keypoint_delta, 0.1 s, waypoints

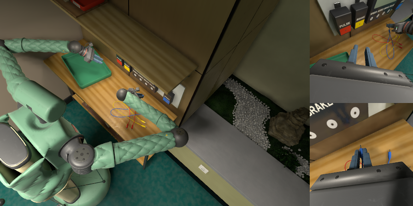R 32 1382 902, 65 64 41, 54 0 -84, 11. L -288 1239 1105, 79 61 1, 2 -1 -100, 22. Base. Camera 1501, 8 85 52, 100 -10 0

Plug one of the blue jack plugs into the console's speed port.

R462461536490499508483499530 L500500499501500502501499502 B500501500
